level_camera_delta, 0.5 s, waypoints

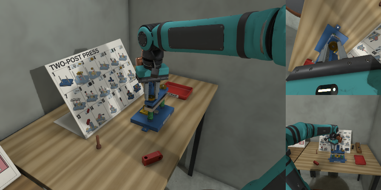R 36 392 658, 0 100 0, -96 0 -28, 27. Camera 530, 1 51 86, 100 -1 0

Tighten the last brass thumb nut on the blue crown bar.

R500501501500646500490
